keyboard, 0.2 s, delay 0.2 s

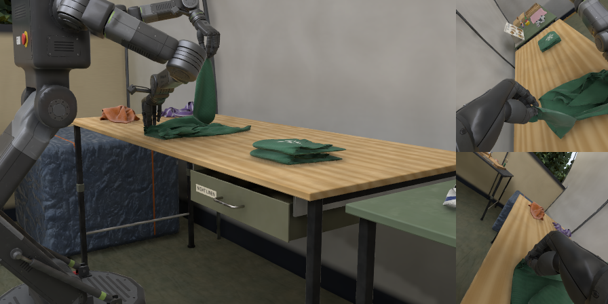R -303 238 1932, -12 95 27, -38 -30 88, 0, tips 13 45 123, 22 49 125, 2 51 126, -13 47 122, -27 49 110. L -86 -15 2085, -1 100 0, -72 -1 70, 0, tips 14 -42 124, 22 -54 126, 3 -52 125, -12 -47 122, -28 -49 109. Base. Camera 1062, 0 18 98, 100 0 0

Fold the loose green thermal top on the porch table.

L> a1
